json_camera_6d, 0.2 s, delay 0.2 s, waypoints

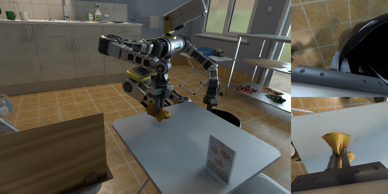R 65 59 844, -4 91 41, 80 -21 55, 12. L 429 115 1196, -3 95 30, 9 30 -95, 6. Base. Camera 1012, 4 -91 -41
{"right": {"position": [0.065, 0.059, 0.844], "rotation": [-0.592, -0.357, 0.723, 0.805, -0.213, 0.554], "gripper": 0.012}, "left": {"position": [0.429, 0.115, 1.196], "rotation": [0.996, 0.004, 0.092, 0.087, 0.302, -0.949], "gripper": 0.006}, "base": [0.000, 0.000, 0.000]}

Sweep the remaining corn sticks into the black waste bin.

{"right": {"position": [-0.035, 0.064, 0.824], "rotation": [-0.601, -0.353, 0.717, 0.798, -0.218, 0.562], "gripper": 0.008}, "left": {"position": [0.429, 0.115, 1.196], "rotation": [0.995, 0.001, 0.100, 0.095, 0.291, -0.952], "gripper": 0.000}, "base": [0.000, 0.000, 0.001]}
